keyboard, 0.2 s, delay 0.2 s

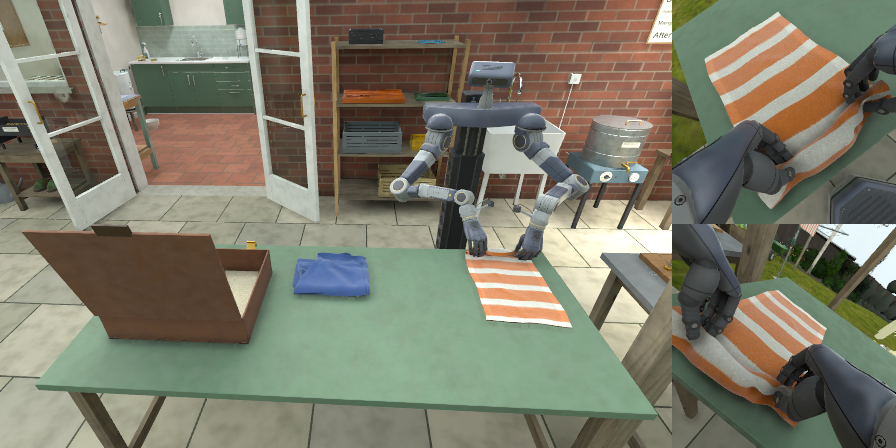R 588 913 1255, 15 99 -6, 10 -8 -99, 11, tips 15 36 123, 21 62 125, 4 61 125, -12 59 122, -28 61 110. L 745 917 1250, -13 89 43, 21 -40 89, 8, tips 15 -36 124, 21 -59 125, 4 -59 126, -13 -57 121, -28 -59 109. Base. Camera 1744, -1 52 85, 100 2 0

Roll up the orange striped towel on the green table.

R> d1 r11 w3 z7 thumb -1 -4 1 index 0 1 0 middle 0 1 1 ring 0 2 0 little 0 2 0 L> r1 s1 k5 z12 thumb 0 2 0 middle 0 -1 0 ring 0 -1 0 little 0 -1 0
